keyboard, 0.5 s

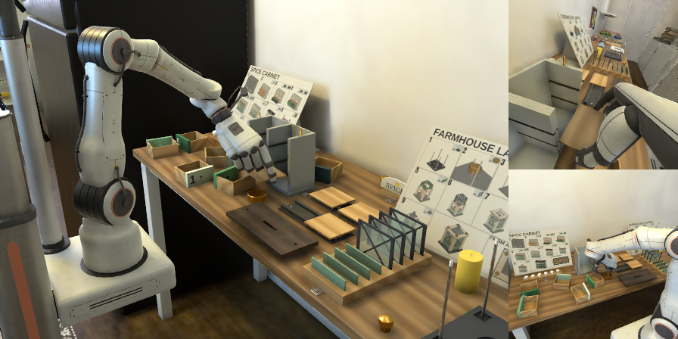R 10 615 1441, 32 93 19, 49 1 -87, 71, tips 22 4 177, 21 128 178, 9 64 89, -15 61 80, -31 60 72. Base. Camera 694, -1 39 92, 100 2 0

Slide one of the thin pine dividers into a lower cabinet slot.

> d3 w4 x15
